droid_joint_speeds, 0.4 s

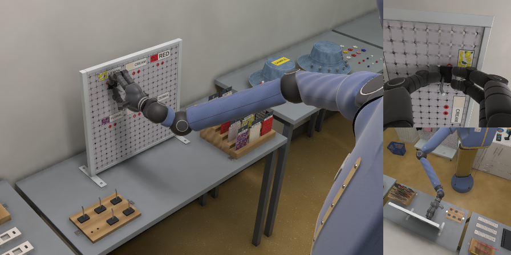R joints 46 56 -70 87 44 -45 57, 1013 -606 1177, 89 -45 0, 0 0 100, 20, tips 0 -24 160, 15 18 160, -15 18 160. Torso joints 915. Base. Camera 221 834 2076, 26 -79 -56, -94 -34 5

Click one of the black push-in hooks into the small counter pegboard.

[0.05, -0.06, 0.00, -0.17, -0.09, 0.08, 0.10, 0.96, 0.000, 0.000, 0.000, 0.000, 0.000, 0.000, 0.000, 0.000, 0.000, -0.001, 0.000, 0.000, 0.000]
